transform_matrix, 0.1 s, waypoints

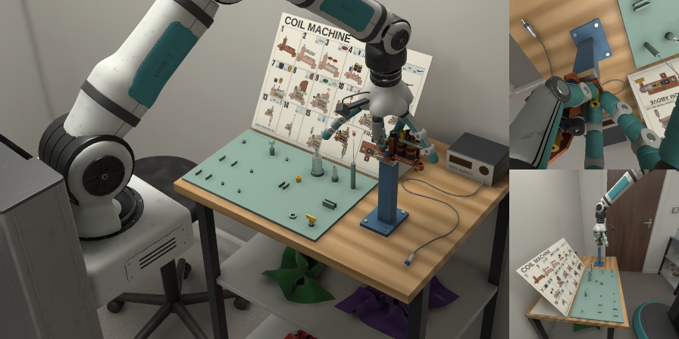R 668 -103 204, 4 1 -100, 95 32 5, 7, tips 0 -10 145, 111 -36 129, 8 9 147, -7 10 147, -111 -36 130. Base. Camera -444 -944 1162, 54 60 -59, 71 -70 -6
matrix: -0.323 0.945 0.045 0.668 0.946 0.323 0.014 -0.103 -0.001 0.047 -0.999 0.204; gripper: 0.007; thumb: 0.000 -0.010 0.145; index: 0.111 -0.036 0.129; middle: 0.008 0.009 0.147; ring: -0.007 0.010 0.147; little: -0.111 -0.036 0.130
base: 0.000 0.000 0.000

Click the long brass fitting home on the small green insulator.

matrix: -0.323 0.945 0.044 0.668 0.946 0.323 0.014 -0.103 -0.001 0.047 -0.999 0.205; gripper: 0.014; thumb: 0.000 -0.013 0.144; index: 0.111 -0.036 0.130; middle: 0.010 0.012 0.146; ring: -0.009 0.014 0.146; little: -0.112 -0.036 0.130
base: 0.000 0.000 0.001
